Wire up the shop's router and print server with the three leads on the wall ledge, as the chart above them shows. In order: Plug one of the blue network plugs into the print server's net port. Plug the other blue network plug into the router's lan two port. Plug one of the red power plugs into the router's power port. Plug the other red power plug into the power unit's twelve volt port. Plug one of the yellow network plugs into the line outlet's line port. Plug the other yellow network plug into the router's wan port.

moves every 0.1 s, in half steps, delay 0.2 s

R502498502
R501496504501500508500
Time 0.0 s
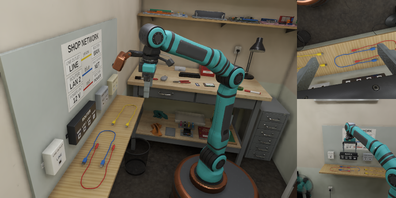C527 R506596457500600500487500401110

R499494508502500518500
R498488514504500532500
R495484519506500544500
R491480522506500554500
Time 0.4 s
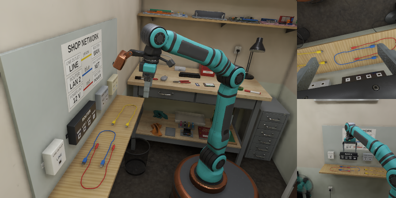C527 R505596457492600501486500401110

R489480522507500560500
R490478524508500559500
R492478522506498556500
R493480518505498548500
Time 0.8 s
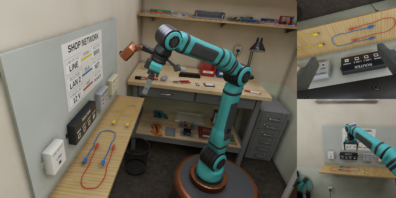C527 R503593461461592506486500401110

R497482515504500538500
R498488511503500526500
R501492506
hold
